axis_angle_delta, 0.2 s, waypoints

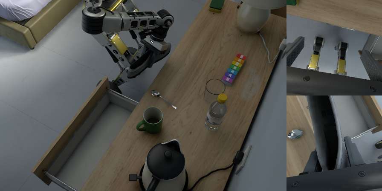R 382 -358 885, -14 -50 -86, -97 26 1, 39. L 434 37 1020, 0 0 -100, 0 -100 0, 110. Camera 786 -1043 1850, -29 46 -84, 87 49 -3

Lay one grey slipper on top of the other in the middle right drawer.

right position: -1.8 -4.9 -1.3; rotation: -0.30 0.02 0.95 5.2; gripper: 3.1
